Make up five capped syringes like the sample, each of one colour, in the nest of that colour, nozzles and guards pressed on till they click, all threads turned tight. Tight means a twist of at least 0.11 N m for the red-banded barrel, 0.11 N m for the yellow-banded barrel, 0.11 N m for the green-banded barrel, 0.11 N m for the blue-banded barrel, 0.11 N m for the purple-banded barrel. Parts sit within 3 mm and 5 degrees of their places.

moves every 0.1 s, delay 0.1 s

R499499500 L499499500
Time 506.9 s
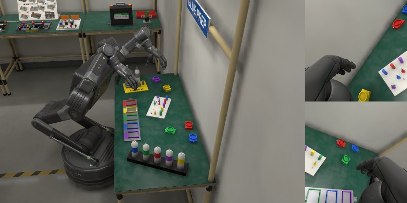C537 R464717580500600500595500469096t515488623i521606624m504606625r487607622l472604602e410702523 L505729654500600500405500531096t515512623i521394624m504394625r487393622l472396602e485706736

R499500500 L499500500
Re499498499 Le500498501
R500500500e497495499 L500500500e498495502
Re495492498 Le497491503
R499501500e494491498 L499501501e496490504
Re492487498 Le495487505
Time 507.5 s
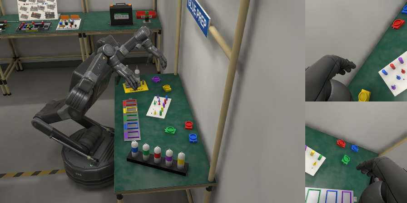C537 R464717580500600500595500469096t515488623i521606624m504606625r487607622l472604602e409700522 L505729654500600500405500531096t515512623i521394624m504394625r487393622l472396602e484704737

Re492486498 Le495485505
Re491485498 Le495483504
Re491484498 Le494483504
Re491483499 Le494483504
Re492483499 Le494482503
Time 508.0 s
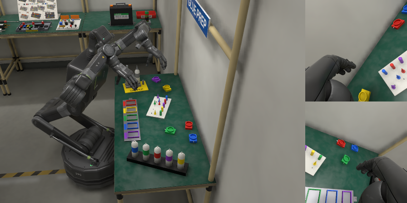C537 R464717580500600500595500469096t515488623i521606624m504606625r487607622l472604602e404693521 L505729654500600500405500531096t515512623i521394624m504394625r487393622l472396602e481697739

R499500501e493484499 Le495483503
R499499501e493485500 L499499500e495484502
Re494487500 Le496486501
Re495488500 Le497488501
R499497500e496489500 L499497500e497489501
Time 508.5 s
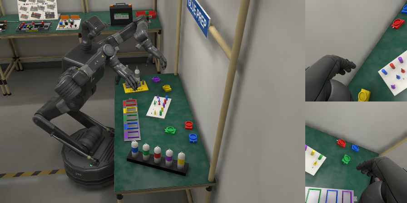C537 R464718580499600500595501469096t515488623i521606624m504606625r487607622l472604602e400683521 L505730654499600500405499531096t515512623i521394624m504394625r487393622l472396602e478687741

Re497492500 Le498492501
L499498501
hold
hold
hold
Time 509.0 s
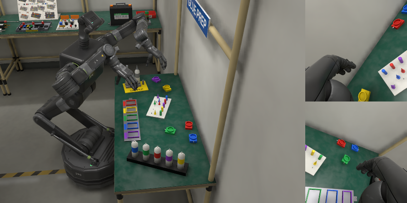C537 R464718580499600500595501469096t515488623i521606624m504606625r487607622l472604602e399682521 L505729654499600500405499531096t515512623i521394624m504394625r487393622l472396602e478685741

hold
hold
hold
B500497502
B499491506
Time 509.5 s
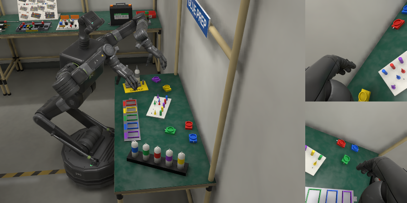C537 R464717580500600500595500469096t515488623i521606624m504606625r487607622l472604602e399681521 L505729654500600500405500531096t515512623i521394624m504394625r487393622l472396602e478685741

B498481512
B496471518
B496462524
B495453529
B495446533
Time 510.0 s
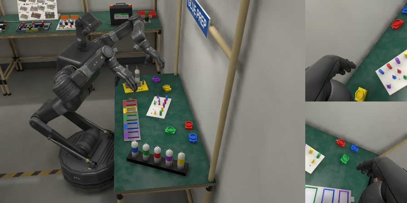C537 R462717573500600500597500474096t515488623i521606624m504606625r487607622l472604602e401682507 L499729649500600500403500526096t515512623i521394624m504394625r487393622l472396602e465685732

B494441537
B494436540
B494432542
B494431543
B494431543
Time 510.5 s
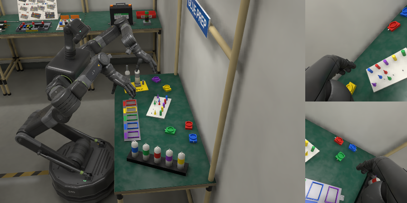C537 R461717557500600500599500487096t515488623i521606624m504606625r487607622l472604602e408681486 L487729637500600500401500513096t515512623i521394624m504394625r487393622l472396602e445685717

B494432543
B494434542
L499499500 B494438539
B495443536
B495449532
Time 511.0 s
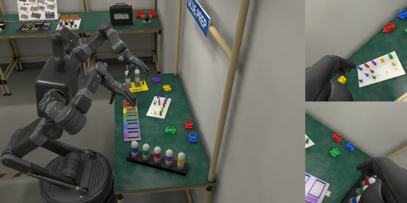C537 R462717535500600500600500503096t515488623i521606624m504606625r487607622l472604602e423681456 L475729618500600500400500497096t515512623i521394624m504394625r487393622l472396602e418685689

B496457527
B496465522
B497476515
B498485509
hold
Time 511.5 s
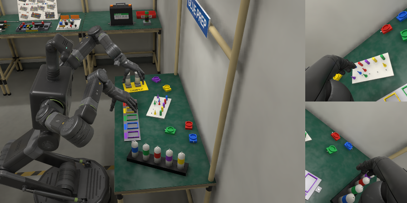C537 R464717525500600500599500511096t515488623i521606624m504606625r487607622l472604602e430681445 L470729609500600500401500489096t515512623i521394624m504394625r487393622l472396602e409685678

hold
B500500500
hold
Li501500500r500511501l500502501
Li502500500m501500500r500542494l502524507
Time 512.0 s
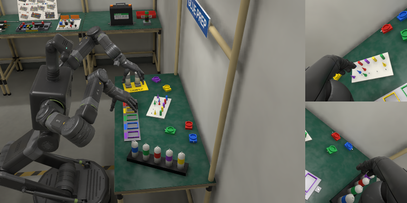C537 R464717525500600500599500512096t515488623i521606624m504606625r487607622l472604602e430681444 L470729609500600500401500488096t515512623i521394624m504394625r487393622l472396602e408685676

Li502500500m502500500r502563467l506554496
Lr503550448l507561468
Ll505538455
Ll501511465
Ll500500486
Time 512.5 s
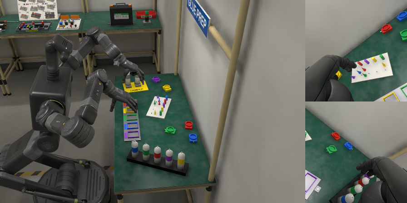C537 R464717525500600500599500512096t515488623i521606624m504606625r487607622l472604602e430681444 L470729609500600500401500488096t515512623i523394624m506394625r490460572l479463570e408685676

Li501502501r500499495l500499494
R501499494 L502499508t500494501i501509501m500506500
R505499484500499500500 L507499520500499500500t500489501i500514501m500512500
R510499470500498500500 L513500535500497500500t500488501i500512500m500512500r500500499
R514499459 L518501548500496500500t500487500i500510500m500512500
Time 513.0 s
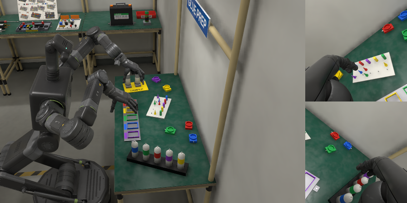C537 R465717522500600500599500512096t515488623i521606624m504606625r487607622l472604602e429683441 L471729612500600500401500488089t515506624i524404626m506400625r490459566l479461560e407686678

R516499450500498500500 L522503557500496500500t500488500i500504500m500512500
R518500445500497500500 L524505562500496500500t500494500i500504500m500505500e479516515
R519500443500497499500 L524507564500495499500t500496500i500504500m500505500e482512511
R519501445500497499500 L524509563500495499500t501485499i499507500m500506499r500500499l500499499e486512509
R517501450499497500500 L524512563501495499500t500498500i500501500m500502500r499500500e491511506
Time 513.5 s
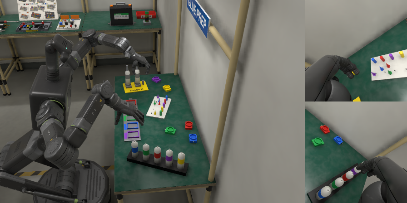C537 R474717495500600500599500517096t515488623i521606624m504606625r487607622l472604602e411698426 L483732643499600499402499480061t515491624i524415626m506415625r490460566l479461560e396695686

R515501457 L524514562501496499500t500486499i500507499m500507499r500500499
R512502466499498499500 L524517562500496500500t499506501i500499500m500498501r500500501l501500501
R509502475500499499500 L523519561500495500500t500506500i500498500
R504501485 L523522559500495499500
R501500493 L522526557501495499500e510509497
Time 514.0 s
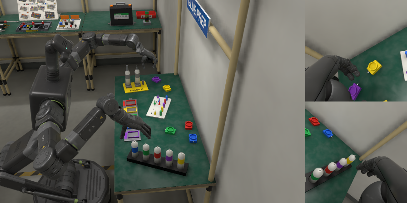C537 R481719477500600500598500520096t515488623i521606624m504606625r487607622l472604602e405703423 L495741674499600499404499472056t515488625i523417625m506417626r490460567l479461560e396700687

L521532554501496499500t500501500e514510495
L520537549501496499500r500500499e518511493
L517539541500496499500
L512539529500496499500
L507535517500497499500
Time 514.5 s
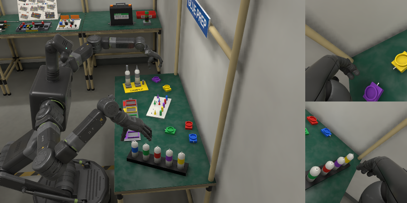C537 R481719476500600500598500520096t515488623i521606624m504606625r487607622l472604602e405704423 L504756697499600500406499466059t515490624i524416625m506416626r490460566l479461560e403705684

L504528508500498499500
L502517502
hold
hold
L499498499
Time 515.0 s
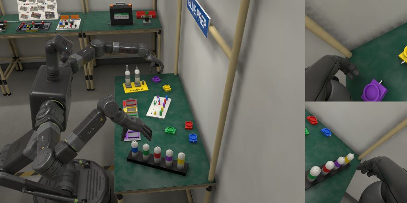C537 R481719476500600500598500520096t515488623i521606624m504606625r487607622l472604602e405704423 L507768702500600499407500463059t515490624i524416625m506416626r490460566l479461560e407710683

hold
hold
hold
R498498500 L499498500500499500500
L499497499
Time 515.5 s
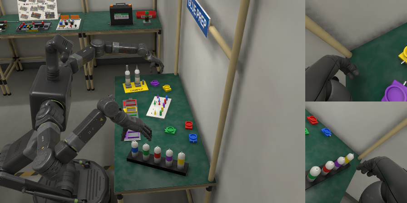C537 R481719476500600500598500520096t515488623i521606624m504606625r487607622l472604602e405704423 L507768702500600500407500463059t515490624i524416625m506416626r490460566l479461560e407710683

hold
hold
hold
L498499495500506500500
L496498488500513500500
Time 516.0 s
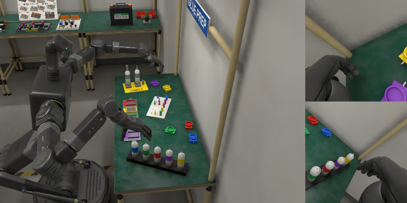C537 R481719476500600500598500520096t515488623i521606624m504606625r487607622l472604602e405704423 L507768702500600500407500463059t515490624i524416625m506416626r490460566l479461560e406710683

L495498481500520500500
L494499477500524500500
L494499476500524500500e495501502
L495499478500522499500
L496498482500518499500
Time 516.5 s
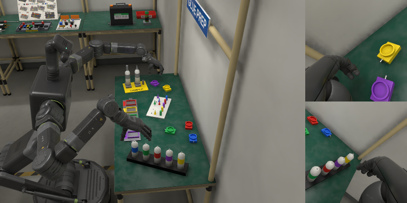C537 R481719476500600500598500520096t515488623i521606624m504606625r487607622l472604602e405703423 L505768693500600500400500494059t515490624i524416625m506416626r490460566l479461560e404711684

L496500487500514500500
R499499500500499500500 L497499492
L498499497500503500500
hold
hold
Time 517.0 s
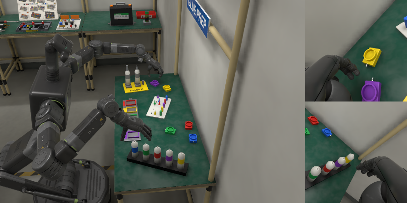C537 R481719476500600500598500521096t515488623i521606624m504606625r487607622l472604602e404703423 L503768687500600500401500515059t515490624i524416625m506416626r490460566l479461560e403712685

hold
L500505499
L501511499
L501517499499500501500
L501517500
L500515499
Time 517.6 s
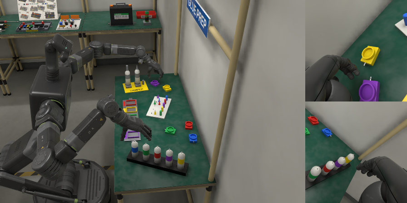C537 R481719476500600500598500521096t515488623i521606624m504606625r487607622l472604602e404703423 L504772687500600500401500514059t515490624i524416625m506416626r490460566l479461560e404714684

L499513500
L498510500
L499507500
hold
hold
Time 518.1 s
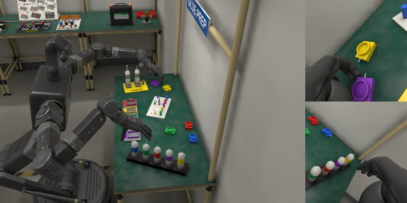C537 R481719476500600500598500521096t515488623i521606624m504606625r487607622l472604602e404703423 L504779687499600499401500514059t515490624i524416625m506416626r490460566l479461560e405717683

L499499500
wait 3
Lt500497500i500503500m500503500
Lt500495500i500505500m500505500
Lt500495500i500505500m500505500
Lt500496500i500505500m500506499
Lt500496500i500505500m501506499
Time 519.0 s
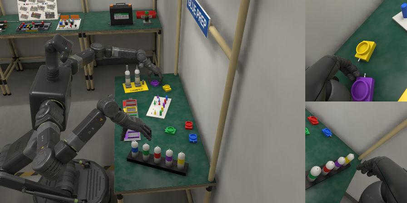C537 R481719476500600500598500521096t515488623i521606624m504606625r487607622l472604602e404703423 L504779687499600499401500514049t515485624i523421625m506421626r490460566l479461560e405717683

Lt500496500i500505500m501505500
Lt500496500i500505500m500505500
Lt500496500i500505500m500505500
Lt500496500i500505500m500505500
Lt499500500i500505500m500499500
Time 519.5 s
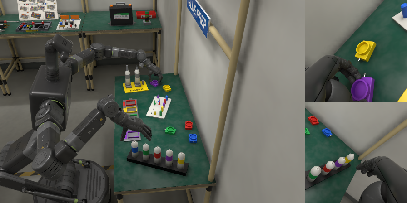C537 R481719476500600500598500521096t515488623i521606624m504606625r487607622l472604602e404703423 L504779687500600499401500514037t515481625i524429626m506429625r490460566l479461560e405717683

Lt500495499i500502499m500502499l500500499
Lt501488498i499504499m500505498r500500498l500500498
Lt502483497i499505499m500507498r500500497l500500497
Li499506499r500500497
L499497499t501484497i499508498m499508498r500500497l501500497
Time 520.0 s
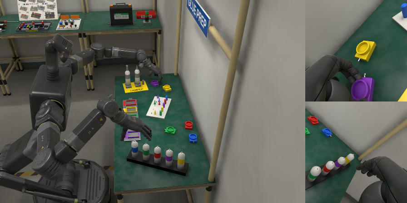C537 R481719476500600500598500521096t515488623i521606624m504606625r487607622l472604602e404703423 L504779687499600499401500514035t515479624i523430626m507429625r490460564l479461558e405717683

L499488498500499500500i499509498m499509498r500500497
L498476494500497500500r500500497l501499498
L495466480501494499500t501483496r500500497l500500498e490479506
L490463464501492500500l500500498
L487465448500490500500t501482496m500509497r500499497l500500498
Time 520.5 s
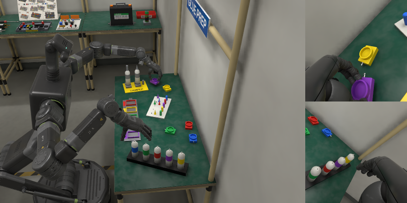C537 R481719476500600500598500521096t515488623i521606624m504606625r487607622l472604602e404703423 L503772684500600500401500510034t515479624i523430625m506430625r490460560l479460554e403713685

L485470440499489500500i499509498l500499498
L484477434499488500500
L484481433500488500500
L484485432500488500500r499499499l500499499e516486491
L484487431499488500500
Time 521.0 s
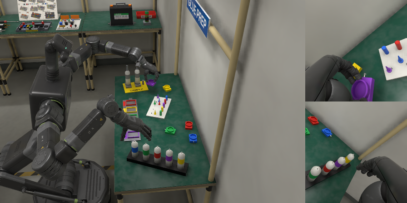C537 R481719476500600500598500521096t515488623i521606624m504606625r487607622l472604602e404703423 L496758652500600500401500490034t515479624i523430625m506430625r490459557l479459552e402704685

L484491432499488501500
L483492431499488501500r500498499
L483494432500488500500e540487470
L483496431500488500500e542486465
L484498432500489500500e544487457
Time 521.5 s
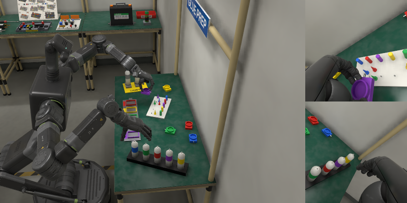C537 R481719476500600500598500521096t515488623i521606624m504606625r487607622l472604602e405703423 L489754621500600500404500472034t515479624i523430625m506430625r490457556l478458551e415699676

L484500432499489500500e544491450
L483503431499488500500e543493444
L483505433499488501500e540498437
L483507433500488501500e536502433
L483511433500489500500e530505431
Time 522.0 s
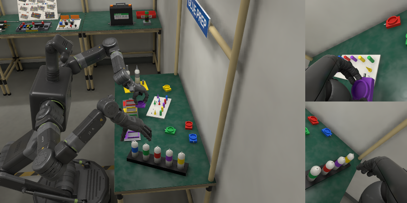C537 R481719476500600500598500521096t515488623i521606624m504606625r487607622l472604602e405704423 L480755584500600500412500452034t515479624i523430625m506430625r490457556l478458551e440695644

L484515435500489500500
L485517439499489500500
L486522448499490500500
L489523460499492500500e507530453
L493523475500494500500e504529469
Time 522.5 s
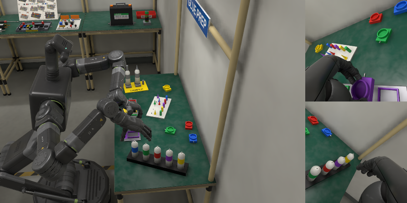C537 R481719476500600500598500521096t515488623i521606624m504606625r487607622l472604602e405703423 L474763556500600500422500438034t515479624i523430625m506430625r490457556l478458551e447701617

L496519487500496500500
L498511495500498499500
L499503499
hold
hold
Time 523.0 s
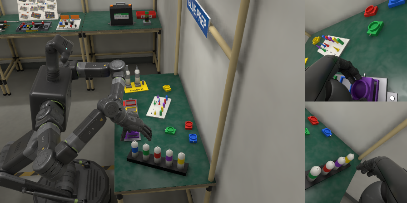C537 R481719476500600500598500521096t515488623i521606624m504606625r487607622l472604602e405703423 L472771548500600500426500432034t515479624i523430625m506430625r490457556l478458551e448710608

hold
hold
hold
L499499502
hold
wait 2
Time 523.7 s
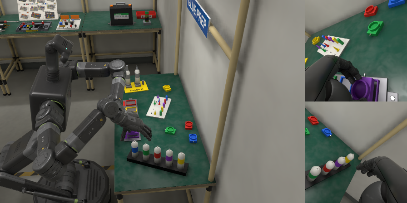C537 R481719476500600500598500521096t515488623i521606624m504606625r487607622l472604602e405704423 L472771548500600500426500433034t515479624i523430625m506430625r490457556l478458551e448710609

L499504502501500500500
L498509503e500513499
L498512502e500518499
L499511501e500518499
L499509501501500500500
L499506501
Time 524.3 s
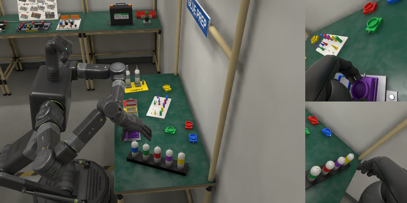C537 R481719476500600500598500521096t515488623i521606624m504606625r487607622l472604602e405704423 L472776549500600501426501433034t515479624i523430625m506430625r490457556l478458551e448716609

hold
L499501501
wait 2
Lt500491498i500504499m500505498
Lt501500500i500500501m500501500
Lt500501500i500499500m500499500
Lt500501500i500498500m500498500
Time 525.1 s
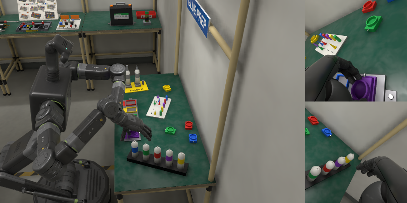C537 R481719476500600500598500521096t515488623i521606624m504606625r487607622l472604602e405704423 L472777549500600502426501433037t515481624i524429626m506429626r490457556l478458551e448716609

Lt500502500i500497499m500498500
Lt500503500i500497500m500497500
Lt500509500i500491500m500491500r500502504l500501503
Lt500512500i500490500m500489500
Lt500513500i500492500r500502507l501502506
Lt500507500r500500504
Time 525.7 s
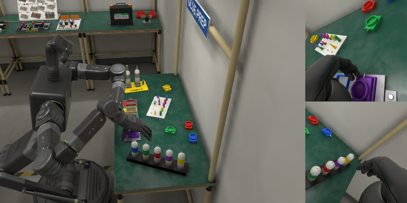C537 R481719476500600500598500521096t515488623i521606624m504606625r487607622l472604602e405704423 L472778549500600502426501433060t515492624i524418625m506417625r490459560l478460555e448716609

Lt500501500m500499500r500500504l500500503
Lt500496500l500500502
Lr500500502l500500502
Lt500497500
L500493502t500498500r500501501
L500484504t500498500r500501501
